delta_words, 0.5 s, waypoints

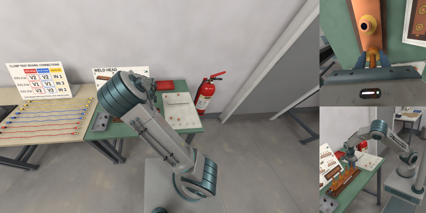R -64 606 497, 0 100 0, -3 0 100, 37. Base. Head -2 50. Camera 678, 0 76 65, 100 0 0

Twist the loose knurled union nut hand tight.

R right 0 ccw 12 open 13 B500500500 E501500
